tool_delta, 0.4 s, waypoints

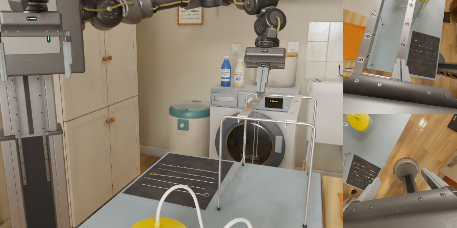R -274 85 683, 0 100 0, -92 0 -38, 110. L 252 165 941, -20 87 -46, -92 0 39, 1. Camera 1263, 0 24 97, 100 1 0

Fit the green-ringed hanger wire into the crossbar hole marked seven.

R500500500 L507500490500500500499
